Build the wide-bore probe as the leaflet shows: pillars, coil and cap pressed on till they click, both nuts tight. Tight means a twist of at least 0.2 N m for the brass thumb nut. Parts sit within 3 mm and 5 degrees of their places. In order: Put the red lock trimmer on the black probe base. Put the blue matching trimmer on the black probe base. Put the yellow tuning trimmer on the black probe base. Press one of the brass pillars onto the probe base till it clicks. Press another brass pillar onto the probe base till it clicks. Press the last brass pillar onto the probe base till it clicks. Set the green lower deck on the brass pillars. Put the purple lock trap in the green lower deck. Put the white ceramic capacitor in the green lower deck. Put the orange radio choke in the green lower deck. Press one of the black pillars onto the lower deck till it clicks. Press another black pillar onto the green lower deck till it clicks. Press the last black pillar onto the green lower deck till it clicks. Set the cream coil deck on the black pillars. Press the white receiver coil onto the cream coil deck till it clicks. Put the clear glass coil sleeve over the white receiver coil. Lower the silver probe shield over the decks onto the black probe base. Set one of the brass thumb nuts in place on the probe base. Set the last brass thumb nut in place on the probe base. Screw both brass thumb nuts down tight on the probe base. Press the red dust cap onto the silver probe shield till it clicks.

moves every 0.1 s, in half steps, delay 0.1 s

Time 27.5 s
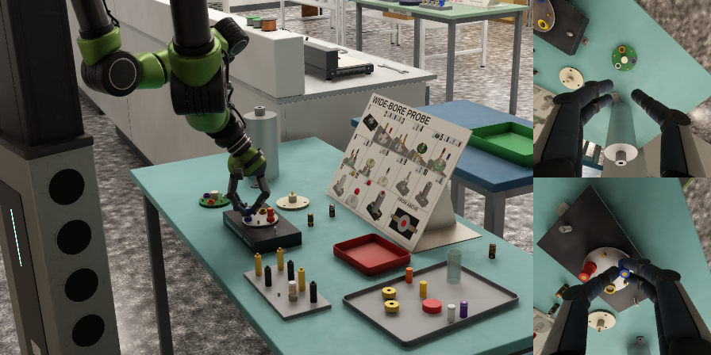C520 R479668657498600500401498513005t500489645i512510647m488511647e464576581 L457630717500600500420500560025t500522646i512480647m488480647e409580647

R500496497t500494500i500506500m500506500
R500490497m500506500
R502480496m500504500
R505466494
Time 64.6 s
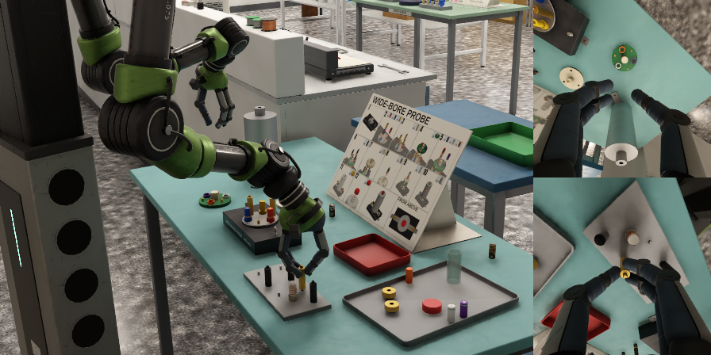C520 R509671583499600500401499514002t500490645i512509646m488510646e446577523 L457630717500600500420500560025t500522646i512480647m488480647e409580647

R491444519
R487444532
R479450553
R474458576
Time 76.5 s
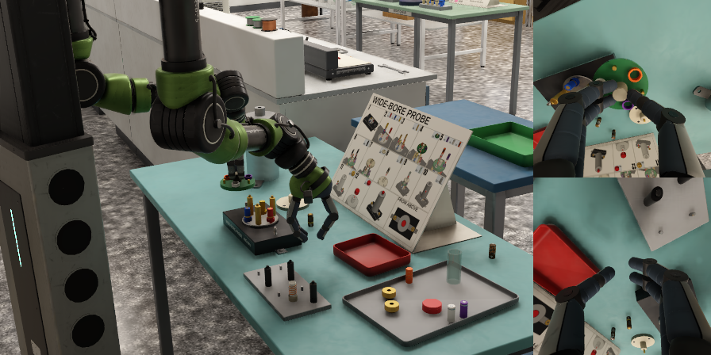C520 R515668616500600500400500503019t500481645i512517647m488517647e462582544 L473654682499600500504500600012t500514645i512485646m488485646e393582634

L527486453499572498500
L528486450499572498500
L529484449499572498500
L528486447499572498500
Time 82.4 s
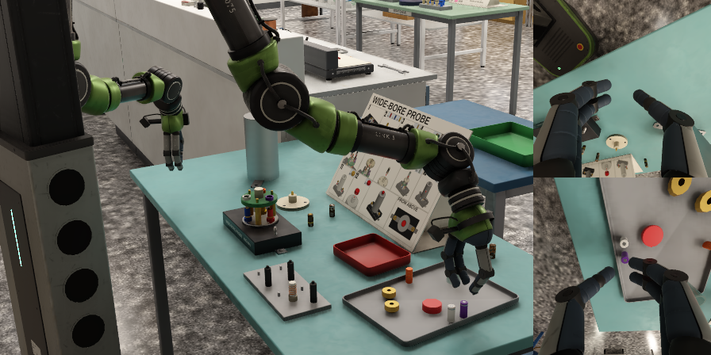C520 R583667553500600500455500589019t500481645i512517647m488517647e498575554 L430655710501600499507501600030t500524645i512477646m488478646e388580620

hold
L494500502502498499500
hold
hold
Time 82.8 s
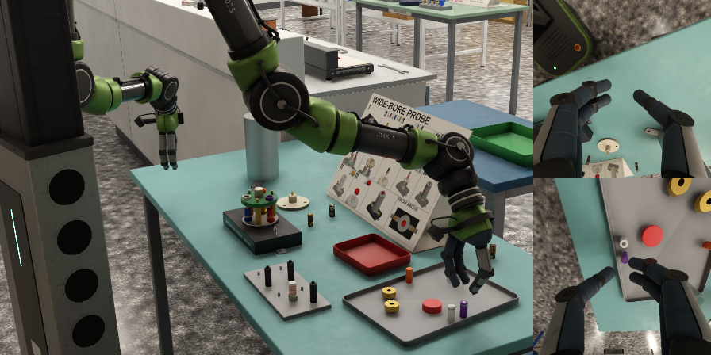C520 R583667553500600500455500589019t500481645i512517647m488517647e498575554 L427655713500600500503500600030t500524645i512477646m488478646e389580620

hold
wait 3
R497510500
R497524500502500499500
R497534500
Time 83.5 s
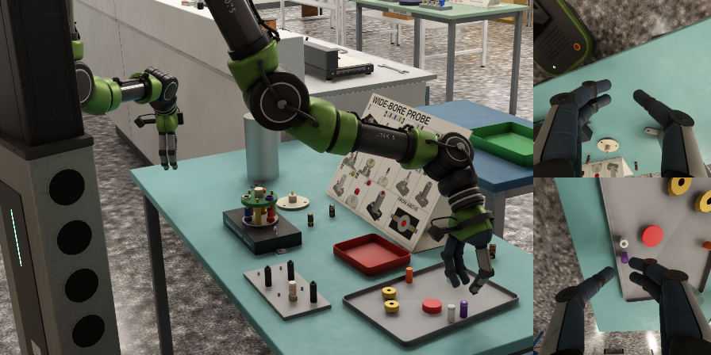C520 R583667553500600500455500589019t500481645i512517647m488517647e498575554 L427656713500600500502500600030t500524645i512477646m488478646e389580620

R498536501
R498534501
R498532501
R497526500
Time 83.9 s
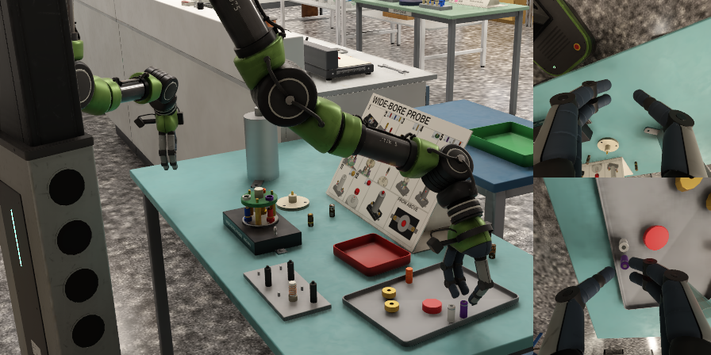C520 R583673553500600501455499590019t500481645i512517647m488517647e502573555 L427656713500600500502500600030t500524645i512477646m488478646e389580620

R497518500t500504500i500496500m500496500
R497510500i500495500m500495500
R499504498t500504500i500495500m500495500
Rt500504500i500495500m500495500
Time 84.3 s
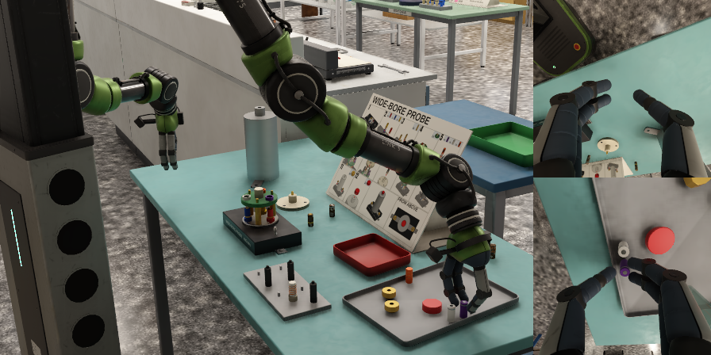C520 R583677553500600501455499589014t500484645i512515647m488515647e506572555 L427656713500600500502500600030t500524645i512477646m488478646e389580620

Rt500504500i500495500m500495500
Rt500504500i500495500m500495500
Rt500499500i500495500m500495500
Rt500502499i500498499m500498499
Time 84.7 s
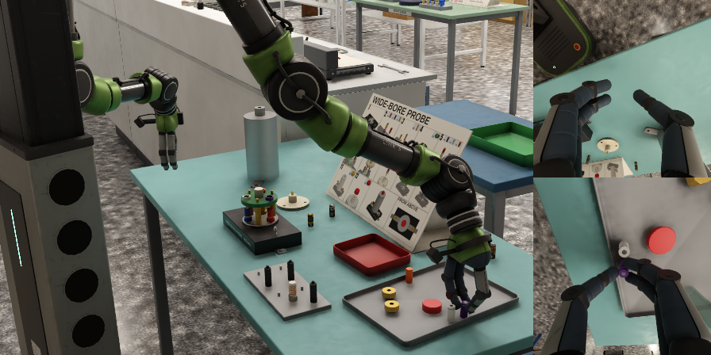C520 R583678553500600500455500589006t500487646i512510647m488510647e506572555 L427656713500600500502500600030t500524645i512477646m488478646e389580620

Rt500506498i500497498m500496498
R497494500t500510496i500496497m500495497
R497486500
R492470506500496500500i500494498m500493497
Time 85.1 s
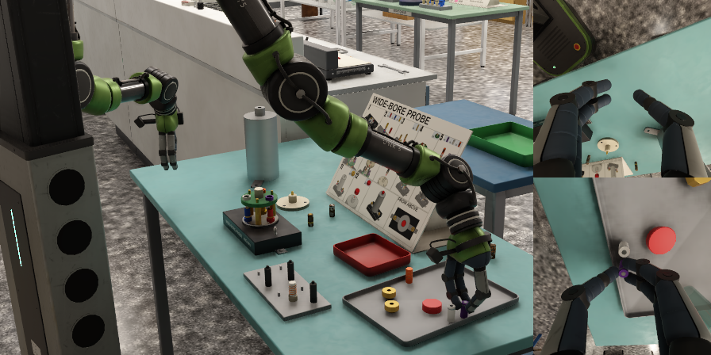C520 R583677553500600501455500589004t500488645i512509646m488509647e506572555 L427656713500600500502500600030t500524645i512477646m488478646e389580620

R484454515500488500500
R466446535500478500500
R447446559500468500500
R428454581500458500500
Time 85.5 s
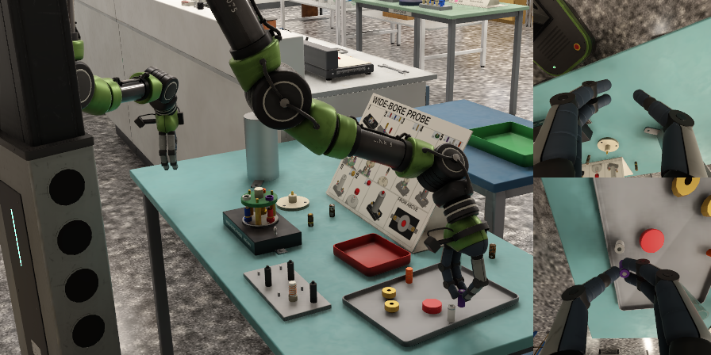C520 R581671555500600500450500587003t500489644i512509646m488510647e497575555 L427656713500600500502500600030t500524645i512477646m488478646e389580620

R416462595500450500500
R411470601500446500500
R409474602500444500500
R409478602500440500500
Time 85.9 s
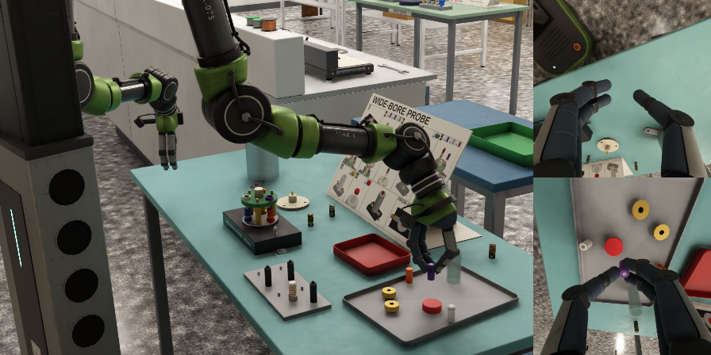C520 R568664570500600500429500571003t500489644i512509646m488510647e479580554 L427656713500600500502500600030t500524645i512477646m488478646e389580620

R409478602500438500500
R409478602501436502500
R409478602503436500500
R409478602503434500500
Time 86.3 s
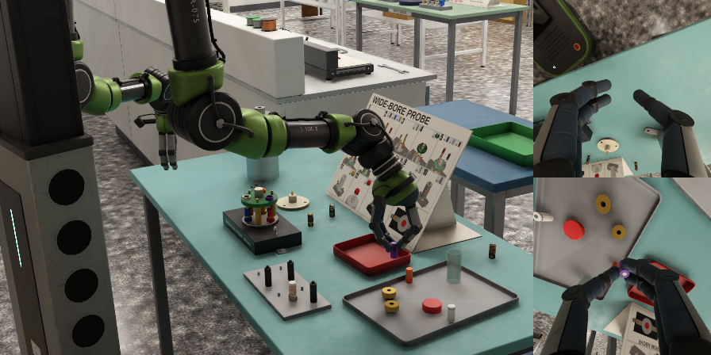C520 R553660587500600499409501542003t500489644i512509646m488510647e467582550 L427656713500600500502500600030t500524645i512477646m488478646e389580620

R409478605503434500500
R409478605501434502500
R407478603501434502500
R409478602501434502500
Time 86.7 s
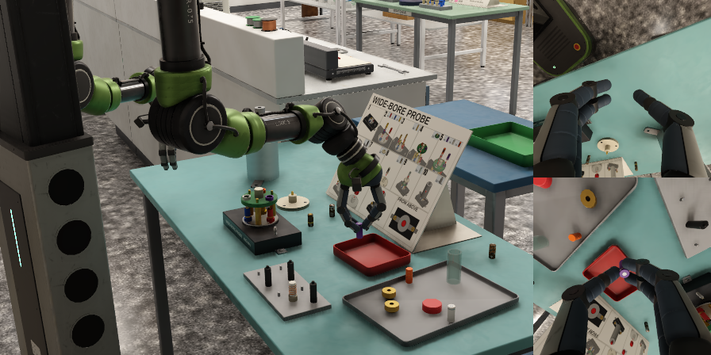C520 R538657604501600499400501505003t500489644i512509646m488510647e461582545 L427656713500600500502500600030t500524645i512477646m488478646e389580620

R409478602501434502500
R409478602501434502500
R410478604501436502500
R409478605501438502500
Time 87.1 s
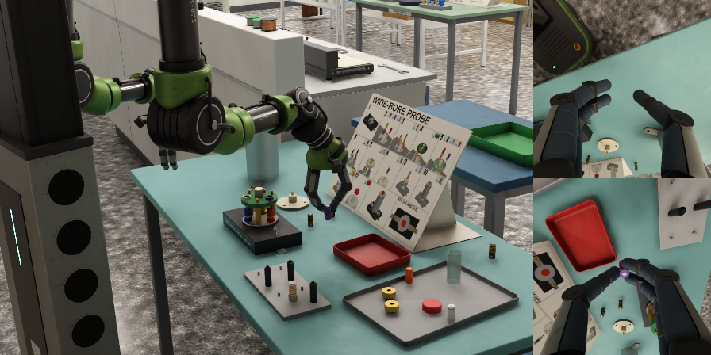C520 R523653622501600499406501467003t500489644i512508646m488510647e462582544 L427656713500600500502500600030t500524645i512477646m488478646e389580620

R409478605501440502500
R409478605501444502500
R409478602501446502500
R415484597501452502500 L499498498
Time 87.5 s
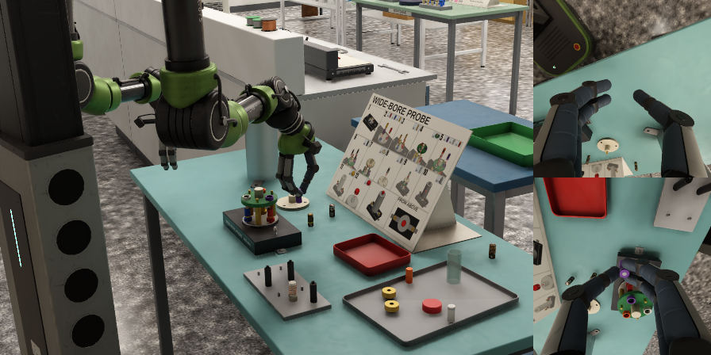C520 R507649639501600499423500436003t500489644i512508646m488510647e464582548 L427656713500600500502500600030t500524645i512477646m488478646e389580620

R424496586501460502500
R444510562501470502500t500506498m500492497
R466518535501482502500
R484518515
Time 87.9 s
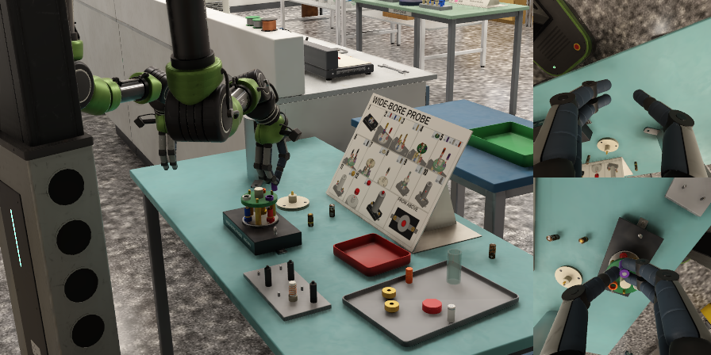C520 R494648654501600499441500419003t500489644i512508646m488509647e466581556 L427656713500600500502500600030t500524645i512477646m488478646e389580620

hold
hold
hold
R500498500501500502500
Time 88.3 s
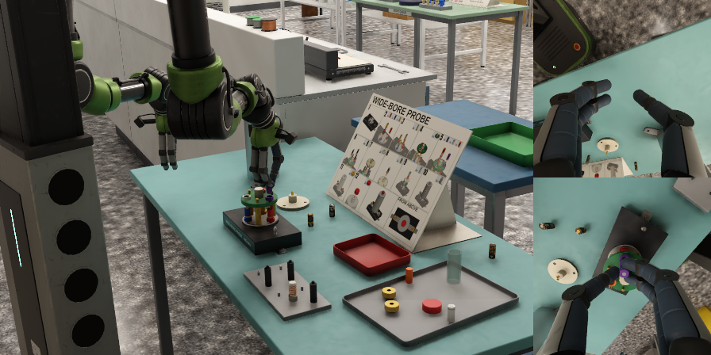C520 R492651656501600499444500417003t500489645i512508646m488509647e466581558 L427656713500600500502500600030t500524645i512477646m488478646e389580620

hold
hold
R500500497
hold
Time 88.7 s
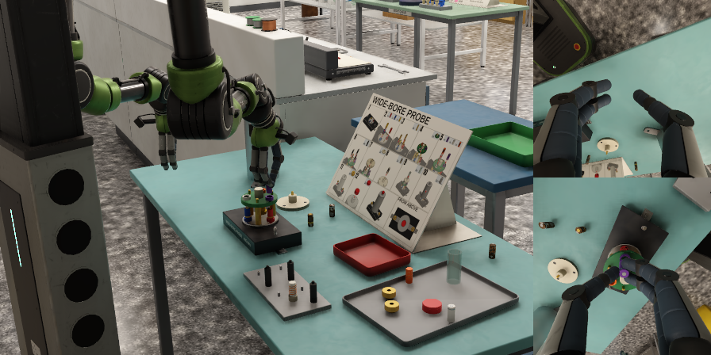C520 R492651656500600500444500417003t500489645i512508646m488509647e466581558 L427656713500600500502500600030t500524645i512477646m488478646e389580620

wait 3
R498498494
R498500491
R498504491
R500510493
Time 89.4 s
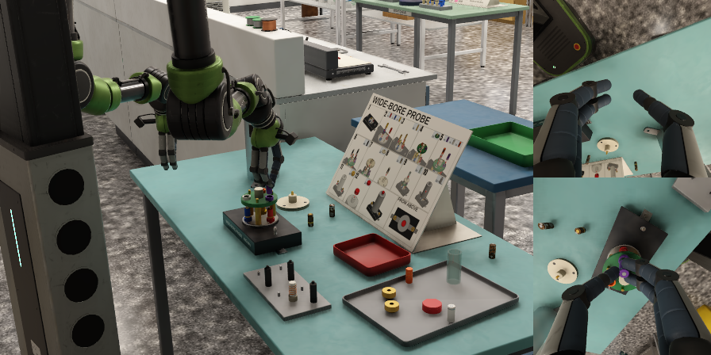C520 R492651656500600500444500417003t500489645i512508646m488509647e466581557 L427656713500600500502500600030t500524645i512477646m488478646e389580620

R499514496
R500514497
R500512497
R500510497
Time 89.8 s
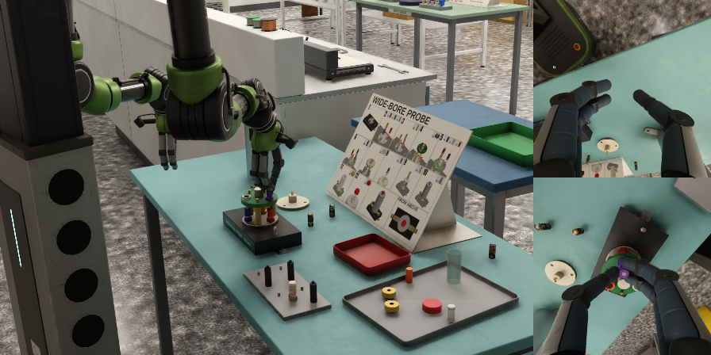C520 R492653655500600500444500417003t500489645i512508646m488509647e466581557 L427656713500600500502500600030t500524645i512477646m488478646e389580620

R499508496
R499504498
hold
hold
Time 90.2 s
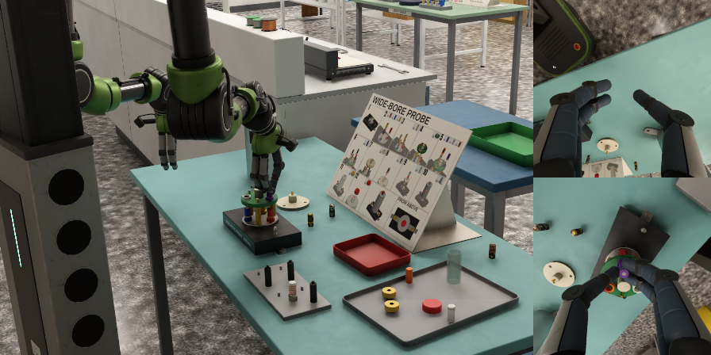C520 R492654655500600500444500417003t500489645i512508646m488509647e466581558 L427656713500600500502500600030t500524645i512477646m488478646e389580620

hold
Rt500503499i500497499m500496498
R500496497t500499500i500499500m500499500
Rt500498500i500502500m500502500
Rt500497500i500503500m500503500
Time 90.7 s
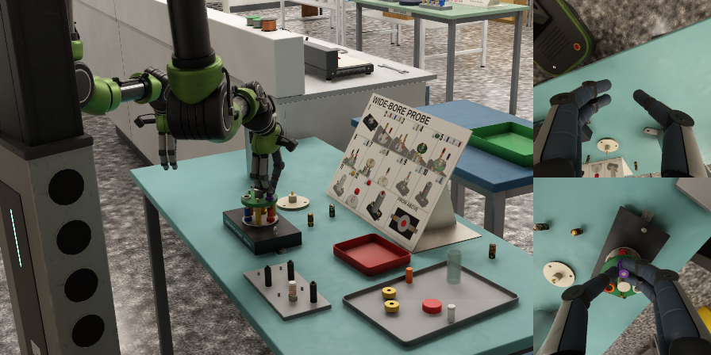C520 R492654655500600500444500417004t500488645i512508647m488509647e466581558 L427656713500600500502500600030t500524645i512477646m488478646e389580620

R499498498t500497500i500504500m500504500
R499496498t500495500i500508500m500507500
R499488498
R500478497i500505500
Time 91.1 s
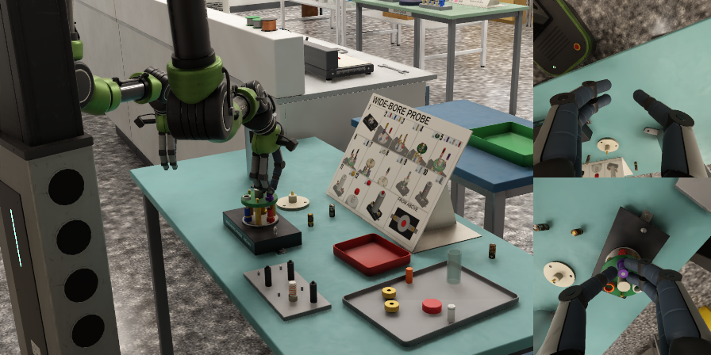C520 R492654655500600500444500417011t500484645i512512647m488513647e466581558 L427656713500600500502500600030t500524645i512477646m488478646e389580620

R504466492500502500500
R511460482500504500500
R529466459500510500500
R547480435500516500500
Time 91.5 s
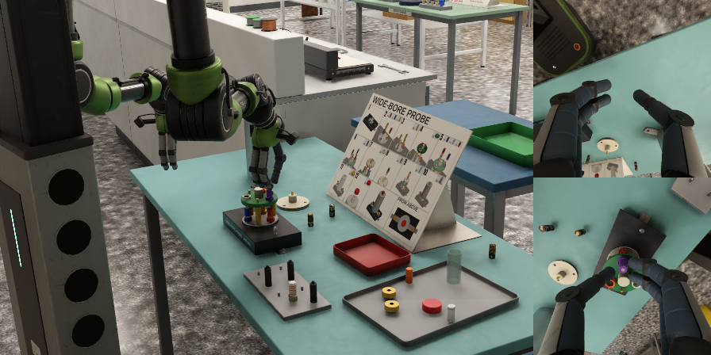C520 R493649654500600500443500418019t500482645i512517647m488517647e466581556 L427656713500600500502500600030t500524645i512477646m488478646e389580620

R566498414500522500500
R578508400500528500500
R583514394499530498500
R583514391499532498500
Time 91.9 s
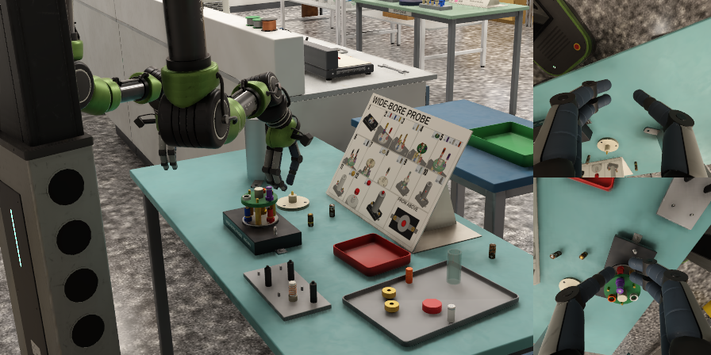C520 R503648642500600500434500425019t500482645i512517647m488517647e464582547 L427656713501600500502500600030t500524645i512477646m488478646e389580620

R583514391499534498500
R585514393500536497500
R583516391500538497500
R583516391499538498500
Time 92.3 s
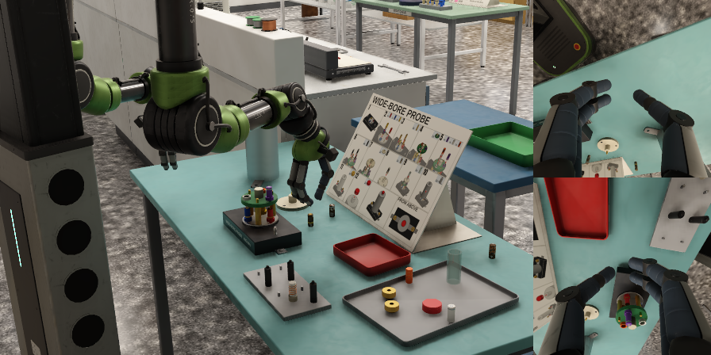C520 R518650624499600500421500439019t500482645i512517647m488517647e460581540 L427656713500600500502500600030t500524645i512477646m488478646e389580620

R585514393499538498500
R586514391499538498500
R586516391499538498500
R585516390499538498500
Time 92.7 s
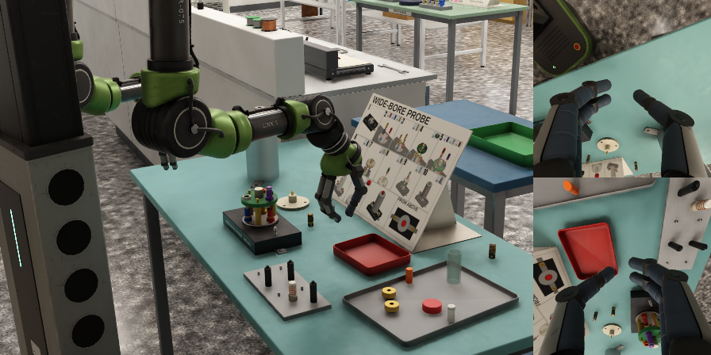C520 R533653606499600501409500458019t500482645i512517647m488517647e456581540 L427655713500600500502500600030t500524645i512477646m488478646e389580620

R583516391499538498500
R583514391499538498500
R585516393499538498500
R586514391499538498500
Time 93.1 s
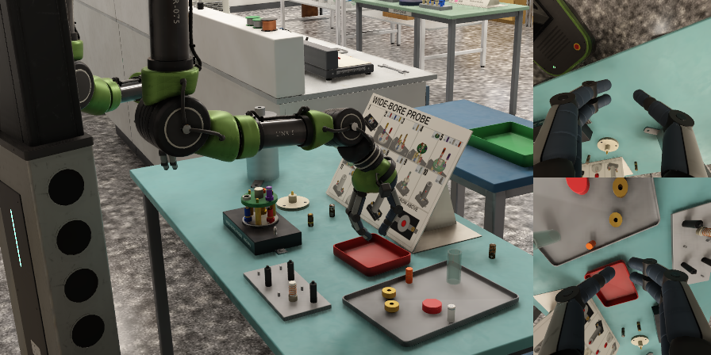C520 R547656588499600501402500479019t500482645i512517647m488517647e456581543 L427656713500600500502500600030t500524645i512477646m488478646e389580620

R586516391499536498500
R586514391496534498500
R586516391496532498500
R583516394497530500500
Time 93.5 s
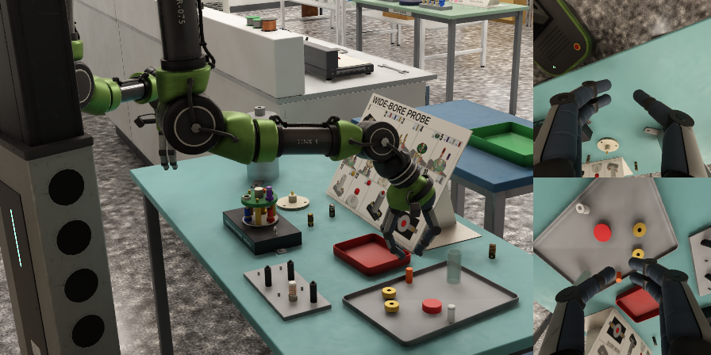C520 R562659570500600501400500501019t500482645i512517647m488517647e464582548 L427656713500600500502500600030t500524645i512477646m488478646e389580620

R574522405499526498500
R562528422499520498500
R539530449499514498500
R520526473
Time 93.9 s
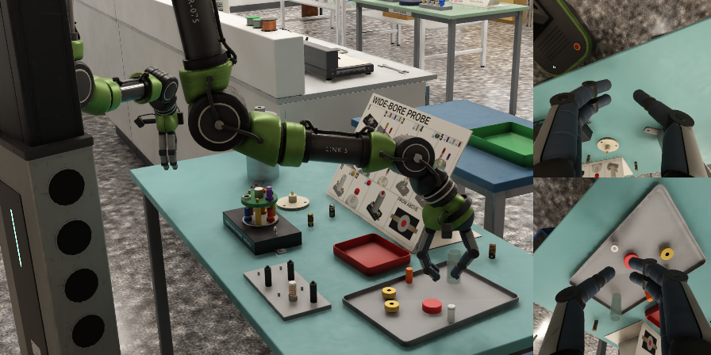C520 R575663554500600501401500516019t500482645i512517647m488517647e475581549 L427655713500600500502500600030t500524645i512477646m488478646e389580620

R506518491
hold
hold
hold
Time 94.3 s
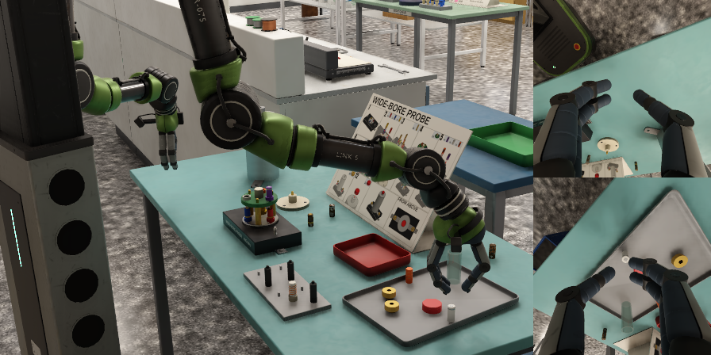C520 R578666550500600501402500520019t500482645i512517647m488517647e479580549 L427655713500600500502500600030t500524645i512477646m488478646e389580620

hold
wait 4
R497512500
R496524498
R496536498
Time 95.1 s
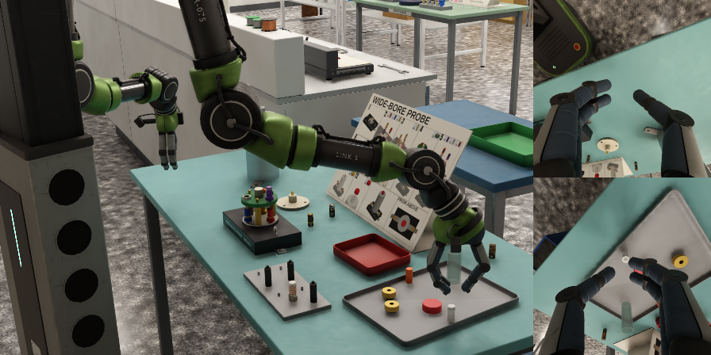C520 R578667550500600500402500520019t500482645i512517647m488517647e480580549 L427655713500600500502500600030t500524645i512477646m488478646e389580620

R496538498
R497536500
R497534500
R497526500
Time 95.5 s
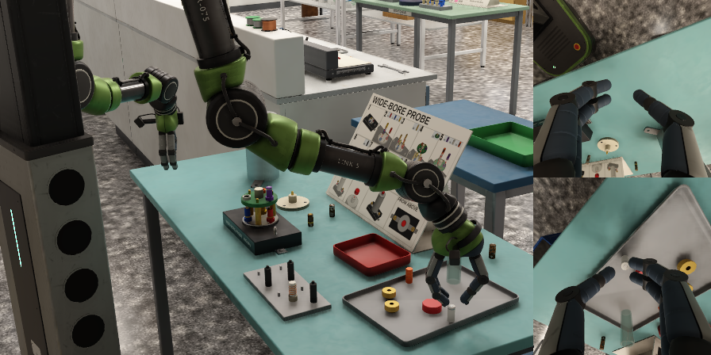C520 R577673550500600500402500520019t500482645i512517647m488517647e482580549 L427655713500600500502500600030t500524645i512477646m488478646e389580620

R497518500t500503500i500496500m500496500
R499510498t500504500i500495500m500495500
Ri500495500m500495500
R499502498t500504501i500495500m500495500
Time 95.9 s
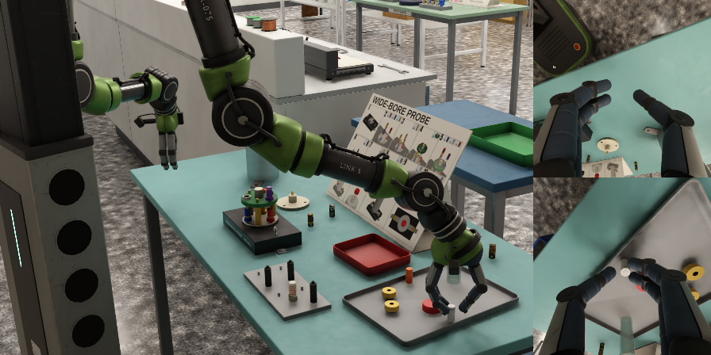C520 R577677550500600500402500520014t500484645i512515647m488515647e484580549 L427655713500600500502500600030t500524645i512477646m488478646e389580620

Rt500504501i500495500m500495500
Rt500504500i500495500m500495500
Ri500494500m500494500
Rt500503499i500498499m500498499
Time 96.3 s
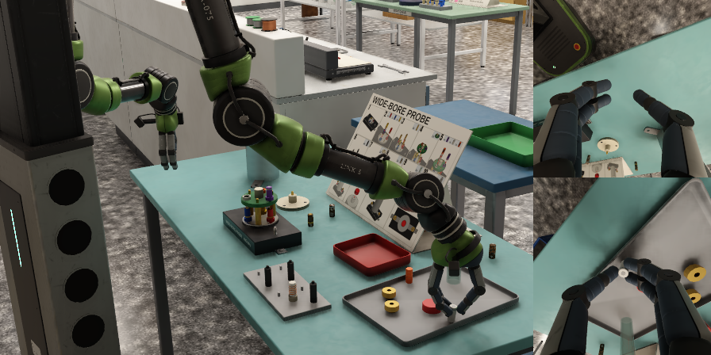C520 R577678550500600500402500520006t500487646i512510647m488510647e485579549 L427655713500600500502500600030t500524645i512477646m488478646e389580620

Rt500507497i500496498m500496498
R498496501t500510496i500494497m500495497
R498486501i500493497m500494497
R494472505498498501500i500492496m500493497
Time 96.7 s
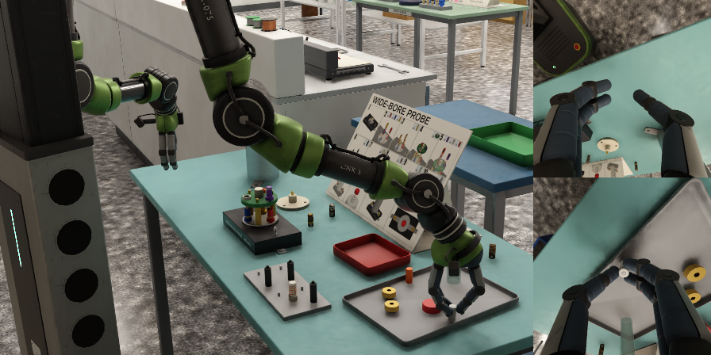C520 R577678550500600500402500520003t500489645i512510647m488509647e485579549 L427655713500600500502500600030t500524645i512477646m488478646e389580620

R484454515498494501500
R468446534500486500500
R446446558500480500500
R428454578500474500500
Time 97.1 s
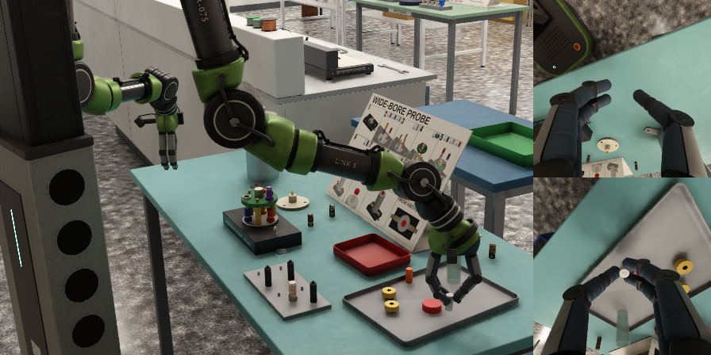C520 R575671553500600500401500516002t500489645i512509646m488509647e479581549 L427655713500600500502500600030t500524645i512477646m488478646e389580620

R416464592500470500500
R413472597501468502500
R411476598501466502500
R409478599501464502500
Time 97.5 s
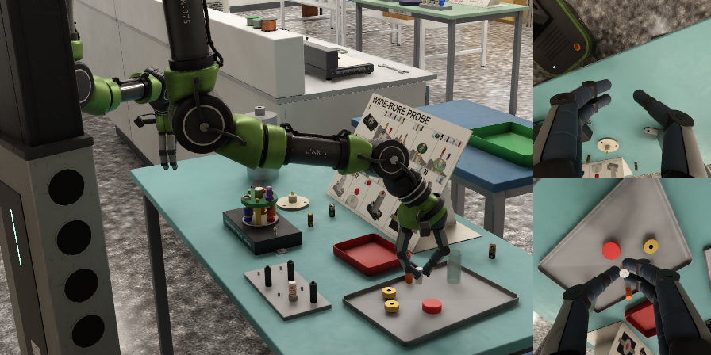C520 R562665567500600499400500500002t500489645i512509646m488509647e465582548 L427655713500600500502500600030t500524645i512477646m488478646e389580620

R409480599503462500500
R409480599503462500500
R409480599503460500500
R409480599501460502500
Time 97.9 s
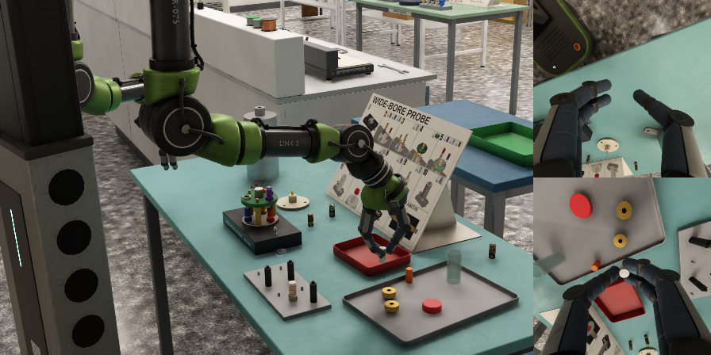C520 R547661584500600499402500479002t500489645i512509646m488509647e456581543 L427656713500600500502500600030t500524645i512477646m488478646e389580620

R409480599501460502500
R409480599501460502500
R409480599501460502500
R408480601501460502500
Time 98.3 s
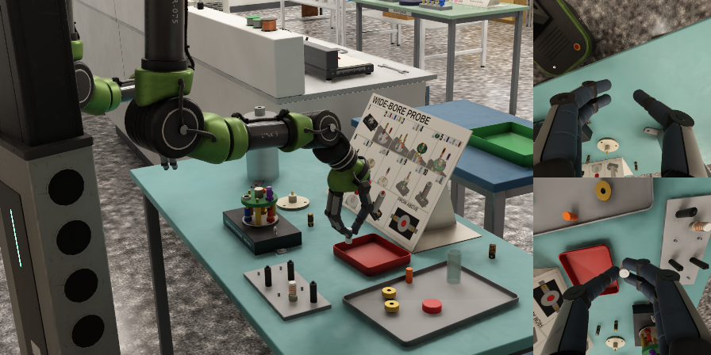C520 R532657601501600499410500457002t500489645i512509646m488509647e453581538 L427656713500600500502500600030t500524645i512477646m488478646e389580620

R408478601502458503500
R408478601502460503500
R409478599502460503500
R411480601501462502500
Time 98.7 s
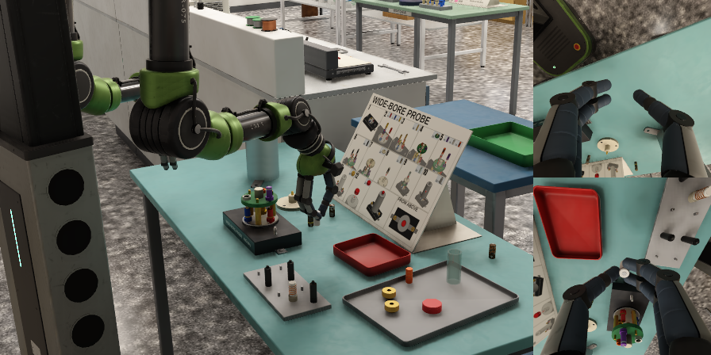C520 R516654617500600499423500436002t500489645i512509646m488509647e456581536 L427655713500600500502500600030t500524645i512477646m488478646e389580620

R411480601501462502500
R409480602501462502500
R409478602501464502500
R409478602501466502500
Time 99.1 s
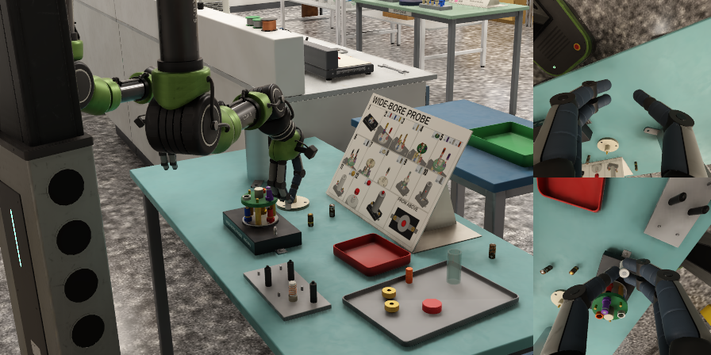C520 R501651634501600499439499421002t500489645i512509646m488509647e462581540 L427656713500600500502500600030t500524645i512477646m488478646e389580620

R411480601501468502500
R416488592501472502500
R427498579501476502500
R446510558501482502500
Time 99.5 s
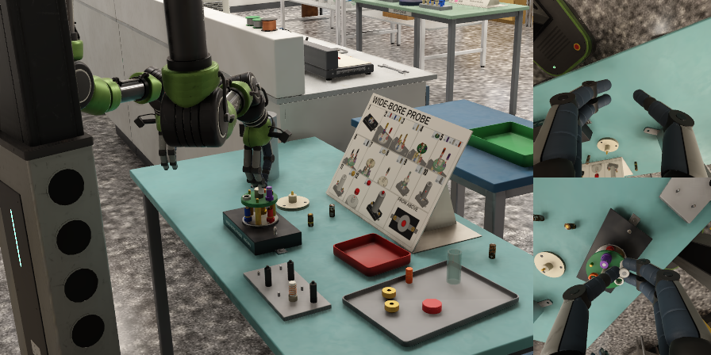C520 R486648651501600499455499411002t500489645i512509646m488509647e465582551 L427656713500600500502500600030t500524645i512477646m488478646e389580620

R468516534
R485516514
R496510501501498502500
hold
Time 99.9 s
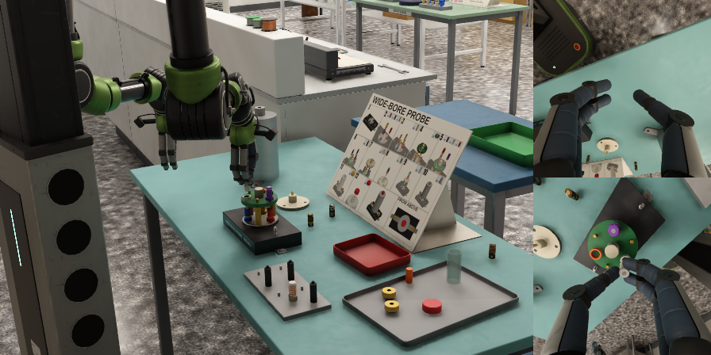C520 R479650659500600499462499407002t500489645i512509646m488509647e465581558 L427656713500600500502500600030t500524645i512477646m488478646e389580620

hold
hold
hold
hold
hold
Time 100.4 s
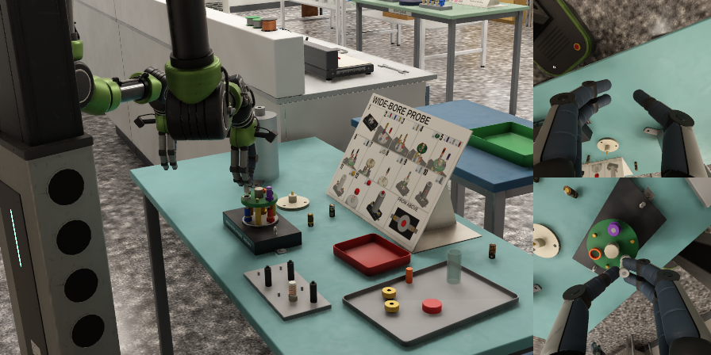C520 R479651659500600499463499407002t500489645i512509646m488509647e465581558 L427656713500600500502500600030t500524645i512477646m488478646e389580620

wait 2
R498500497
R498500494
R498504491
R500508493
R499512496
